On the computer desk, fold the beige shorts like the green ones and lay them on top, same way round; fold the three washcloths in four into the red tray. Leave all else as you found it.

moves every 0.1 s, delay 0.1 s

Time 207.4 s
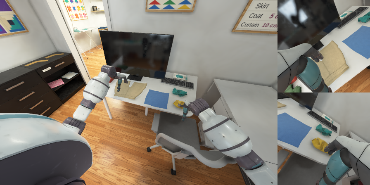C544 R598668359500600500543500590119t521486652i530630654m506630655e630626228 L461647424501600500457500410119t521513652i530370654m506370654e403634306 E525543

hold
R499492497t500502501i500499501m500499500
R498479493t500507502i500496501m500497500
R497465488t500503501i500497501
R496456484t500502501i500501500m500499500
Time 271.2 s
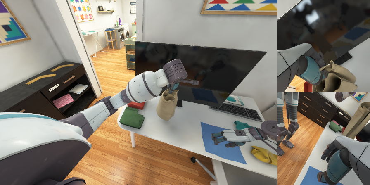C544 R639668298500600500406500533043t521526653i530590655m506590654e662579188 L555608361501600505469505405000t524447651i530427655m506430653e450619335 E525543

hold
hold
hold
hold
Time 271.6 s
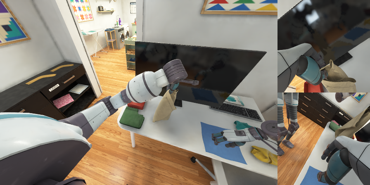C544 R639668298500600500406500533043t521526653i530590655m506590654e662579188 L555608361501600505469505405000t524447651i530427655m506430653e450619335 E525543

hold
hold
hold
hold
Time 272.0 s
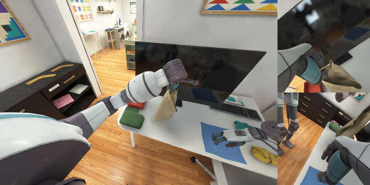C544 R639668298500600500406500533043t521526653i530590655m506590654e662579188 L555608361501600505469505405000t524447651i530427655m506430653e450619335 E525543

hold
hold
hold
hold
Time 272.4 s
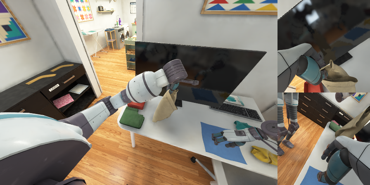C544 R639668298500600500406500533043t521526653i530590655m506590654e662579188 L555608361501600505469505405000t524447651i530427655m506430653e450619335 E525543

hold
hold
hold
L503499505
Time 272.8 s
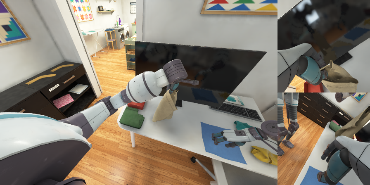C544 R639668298500600500406500533043t521526653i530590655m506590654e662579188 L555608361501600505469505405000t524447651i530427655m506430653e450619335 E525543

L507499511
L511499518
L513500522
L515500525
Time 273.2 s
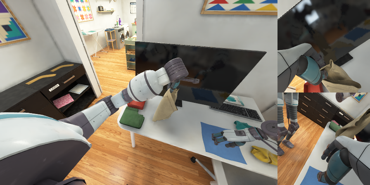C544 R639668298500600500406500533043t521526653i530590655m506590654e662579188 L558608366501600505469505405000t524447651i530427655m506430653e453617336 E525543

L516500526e509491506
L515499526501500499500e508490507
L515499527
L515503528
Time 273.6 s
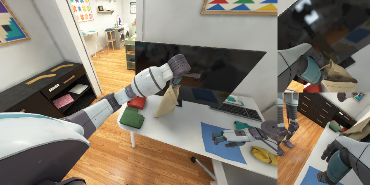C544 R639668298500600500406500533043t521526653i530590655m506590654e662579188 L565608376501600505469505405000t524447651i530427655m506430653e457614339 E525543

L515505529502500499500
L514510528503500499500
L513515524503500499500
L508519514503500499500
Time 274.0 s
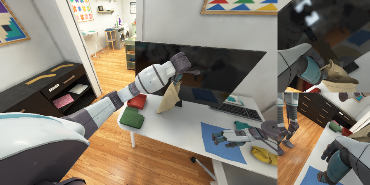C544 R639668298500600500406500533043t521526653i530590655m506590654e662579188 L571611388502600507469507405000t524447651i530427655m506430653e461612339 E525543

L503521502504500498500
L497526490504500498500
L494527482504501498500e481518489
L493524478503501499500i499523490
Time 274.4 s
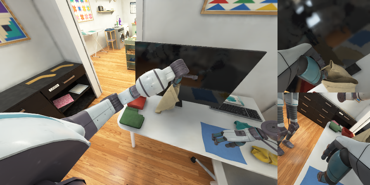C544 R639668298500600500406500533043t521526653i530590655m506590654e662579188 L571621388504599511469512406000t524447651i530426655m506430653e456618335 E525543

L492521477503500499500
L492518476502500499500
L492517475502500499500
L491514473502500499500
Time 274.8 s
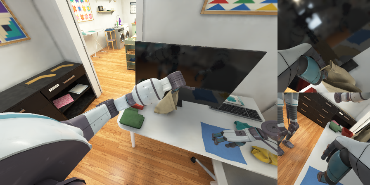C544 R639668298500600500406500533043t521526653i530590655m506590654e662579188 L568629379505599515469516406000t524447651i530426655m506430653e450625330 E525543

L490514472502500500500e486511489
L490513471502500500500e486510490
L491512471502500500500e487510489
L491515471501500500500e488512487
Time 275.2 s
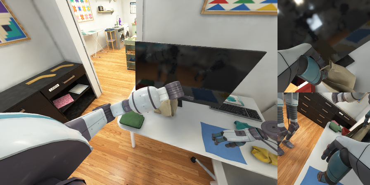C544 R639668298500600500406500533043t521526653i530590655m506590654e662579188 L565634367506598519469520407000t524447651i530426655m506430653e444629326 E525543

L491513473502500500500e488511488
L491515473e488511488
L491515473501500499500e488511487
L491515474501500499500e489511487
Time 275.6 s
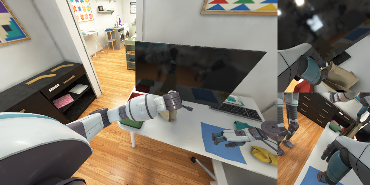C544 R639668298500600500406500533043t521526653i530590655m506590654e662579188 L561640356507598521469522408000t524447651i530426655m506430653e439634321 E525543

L491517474501500500500e489511487
L491517475501500500500e490510487
L491516475501500500500e489509486
L491516475501500500500e489509486
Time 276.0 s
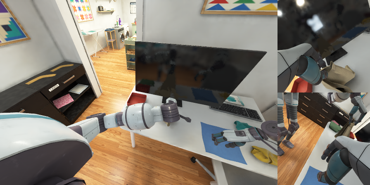C544 R639668298500600500406500533043t521526653i530590655m506590654e662579188 L557647346508597523469524408000t524447651i530426655m506430653e434638315 E525543

L492518474501500500500e490509486
L492517476e491509487
L493515478501500500500e491507487
L494512482e492506489
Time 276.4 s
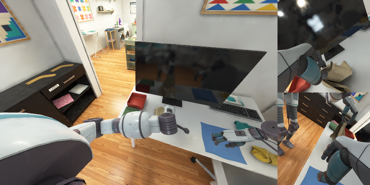C544 R639668298500600500406500533043t521526653i530590655m506590654e662579188 L554654336508597524469525408000t524447651i530426655m506430653e430642309 E525543

L496509486e494504492
L497506493
hold
L500500500
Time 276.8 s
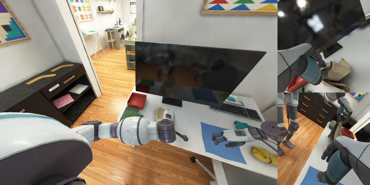C544 R639668298500600500406500533043t521526653i530590655m506590654e662579188 L553657331508597525469526408000t524447651i530426655m506430653e429643307 E525543

hold
hold
hold
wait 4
R497498502500503500500 L498499500
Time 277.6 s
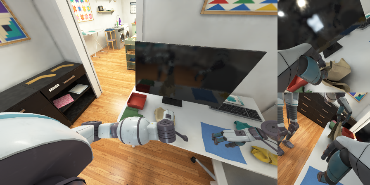C544 R639668298500600500406500533043t521526653i530590655m506590654e662579188 L553657331508597524469526408000t524447651i530426655m506430653e429643307 E525543

R493497504499507500500 L496500501
R488497506499511501500 L494500503
R485499507498514501500t500499500i500501500m500501500 L493500504
R482499507498516501500 L493500504499500500500
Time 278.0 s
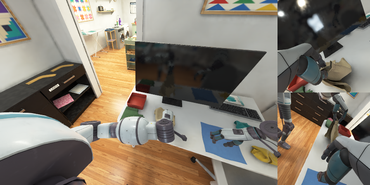C544 R635667300499600498411500546043t521526653i530590655m506590654e662579187 L550657332508597524469526408000t524447651i530426655m506430653e426642307 E525543

R481499508498517501500 L493500504
R481499508498517502500 L493501504499500500500
R480500508498517502500t500499500i500501500m500501500 L492501504
R480500508498517502500 L492501504499500501500
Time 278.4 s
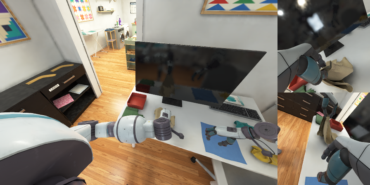C544 R627667303497600495425501566045t521525653i530591655m506591654e662579186 L547658334508597523469524408000t524447651i530426655m506430653e423641307 E525543

R479500508498517501500t500499500i500501500m500501500 L493501505
R480500508498517501500 L493501504499500500500
R480500508498517501500t500498500i500501500m500501500 L493502504499500500500
R480500508497517502500e501499504 L493501504e492495504
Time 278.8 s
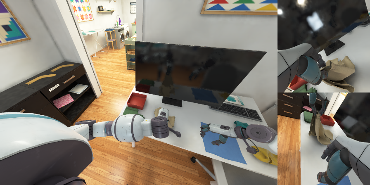C544 R619667306494600492443503582047t521524653i530592655m506592654e662579186 L545658336507597522469523408000t524447651i530426655m506430653e420640307 E525543

R479500509497517502500i500501500m500501500 L493502504499500501500
R479500509498517502500m500501500 L493502504
R479500508498517502500 L493502504499500500500
R480500508499516505500 L493501504499500500500
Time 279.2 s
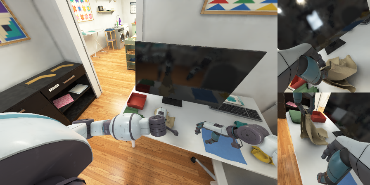C544 R610667310489599491464505593049t521523653i530593655m506593654e662580188 L542659337507598521469522407000t524447651i530426655m506430653e416638308 E525543

R480501508499515508500t500499500i500501500m500501500 L494501503
R480503508500515510500 L494502504
R480504509500515510500 L494503504499500500500
R479505508500514510500 L494503504
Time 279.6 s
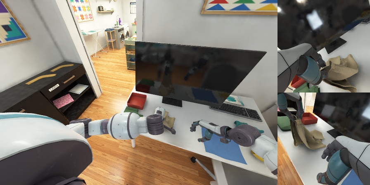C544 R602668313476597493481503598051t521522653i530593655m506594655e661583189 L539660338507598520469521407000t524447651i530426655m506430653e414638308 E525543

R479505508500514510500 L494502503
R479507507500514510500 L494503503
R479508508500514510500i500501500 L494503503499500501500
R479509508500514510500 L494503503
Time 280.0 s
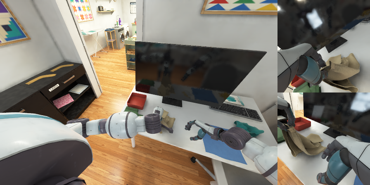C544 R592670317460592499503502600051t521522653i530594655m506594655e658591190 L537661340506598519469520407000t524447651i530426655m506430653e411637308 E525543

R478510508500515511500t500499501m500501500e491520501 L494503504
R478510508500515510500 L494504503
R478509508500514510500 L494504503499500500500
R478510507500513509500t501500500 L495504502
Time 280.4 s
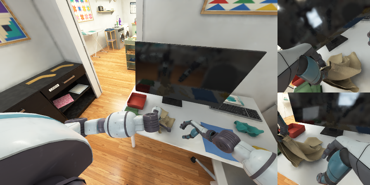C544 R582674321448585508523505597053t521521654i530594655m506595655e654600190 L534663341506598518469518407000t524447651i530426655m506430653e408635308 E525543

R481510507500513509500i500501500 L496503503
R484508506500511507500 L497502502
R487507505500508505500t500499500 L497502502
R492503503500504503500
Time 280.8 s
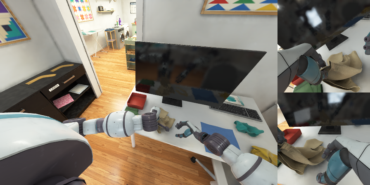C544 R575677324441579516537508593053t522521654i530595655m506595655e648610189 L533664342506598517469518407000t524447651i530426655m506430653e406635307 E525543

hold
R501500500
hold
hold
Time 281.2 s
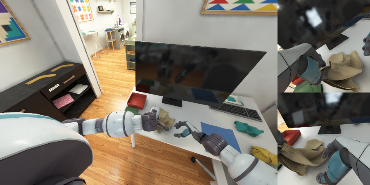C544 R574677324440579517538509592054t521521654i530595655m506595655e647611189 L533664342506598517469518407000t524447651i530426655m506430653e406635307 E525543

hold
hold
hold
R500501500
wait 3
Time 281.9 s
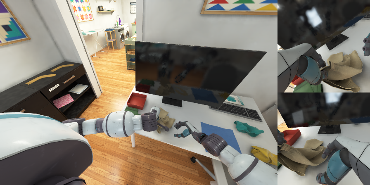C544 R574678324440579517538509592054t521521654i530595655m506595655e647611189 L533664342506598517469518407000t524447651i530426655m506430653e406635307 E525543

R493501500502500499500t500501500i500499500m500499500
R485504500503499497500t500502500i500497500m500498500
R475508499505498495500t500504499
R470510500506497494500t501511498i500493499m500496499 L499500500
R467512500507497493500t500503500i500497500m500497500
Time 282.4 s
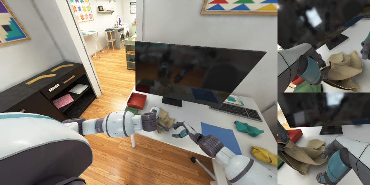C544 R568680324444580520536502593049t522524653i530593655m506593655e642619188 L533664342506598517469518407000t524447651i530426655m506430653e406635307 E525543

R468512503507497493500t500505499i500495499
R470513505507497493500t500513498i499490498m500494499e477526503
R472514507507497493500t499500500i500499500m500498500e477525505
R473515509507497492500t500505500i500496500m500497500e475526505
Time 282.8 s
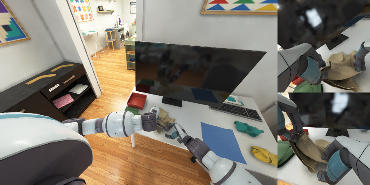C544 R556685326451583525531490594031t522534652i530584653m506588654e633630190 L533664342506598517469518407000t524447651i530426655m506430653e406635307 E525543

R474517510507498492500t499492502i500505502m500501501e472528504
R477517511507498493500t500495501
R481518511506499494500i500504500
R489517511
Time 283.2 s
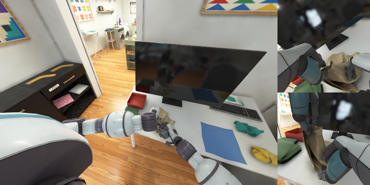C544 R546692330459585532526478594038t521529653i530587655m506588655e622640191 L533664342506598517469518407000t524447651i530426655m506430653e406635307 E525543

R496514511
R501508508
R500504503
hold
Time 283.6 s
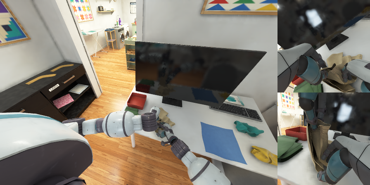C544 R544697333460586533526476593040t521528653i530588654m506588655e619642193 L533664342506598517469518407000t524447651i530426655m506430653e406635307 E525543

hold
hold
Ri500501501
hold
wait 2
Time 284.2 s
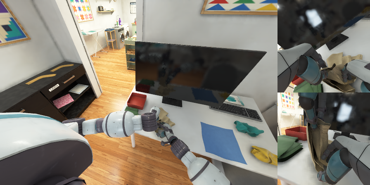C544 R544697333460586533526476593041t521527653i530589655m506588655e619642193 L533664342506598517469518407000t524447651i530426655m506430653e406635307 E525543

hold
R501495495t500499500m501501500 L499499501
R503489490m501502499 L498498502
R504485486t500498500i500502499m500503499 L497497503
R504484486t500499500i500501499m500501500 L495498504e495494504
R503487490499500499500t500498500i500502500m499502501 L492500506499500499500
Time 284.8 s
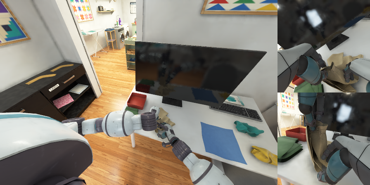C544 R545692329461586533526476593043t521526653i530590655m506591654e622640189 L532663343506598517469518407000t524447651i530426655m506430653e405634308 E525543

R503491495498500499500 L489501509498500497500
R502494499497501498500i500501500m500501500 L486503511497500496500
R502496499496502498500t500499500 L483504513497501496500
R501496499496502498500 L481506514498501496500
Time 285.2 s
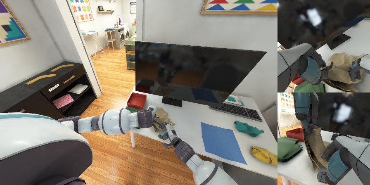C544 R546689327463587531527478594046t521525653i530591655m506592655e624638189 L527664346510599514469517406000t524447651i530426655m506430653e397629307 E525543

R502496499496501498500 L479507515498501496500
R501497500496501498500e505496509 L476510517498501496500e469479496
R501498500497501498500t500499500i500501500 L474511519498501495500e468476497
R500498501497501498500 L473512520498501495500e469476496
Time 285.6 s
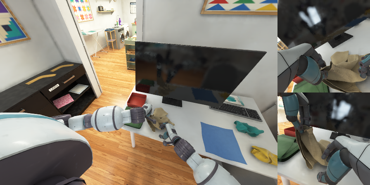C544 R547687327466590527528482594046t521525653i530591654m506592654e625637193 L518667353515598511469516406000t524447651i530426655m506430653e385621306 E525543

R500499500497501498500 L473514518498500496500e472479494
R500498501497501499500 L477510517498500497500
R500500500498501499500 L481509513499500498500
L489506507
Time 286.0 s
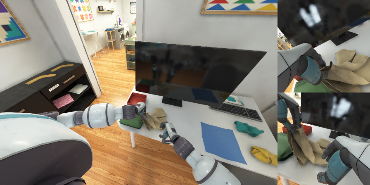C544 R547687327468591524529485594047t521524653i530592654m506592654e625637195 L509672360520598508469514406000t524447651i530426655m506430653e376614304 E525543

L496502503500500499500
L500499501
hold
hold
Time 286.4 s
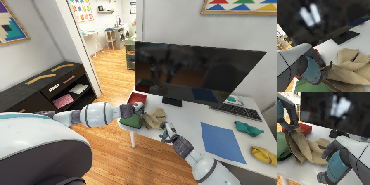C544 R547687327468592524529485594047t521524653i530592654m506592654e625638195 L507673361521597508469514406000t524447651i530426655m506430653e374613303 E525543

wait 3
R496500499502501499500t501500500i500499500
R492501499504501498500t501502500m500498500
R487502498506502497500t501503500m500499500
R485501499508502496500t501510498i500495499m500497499
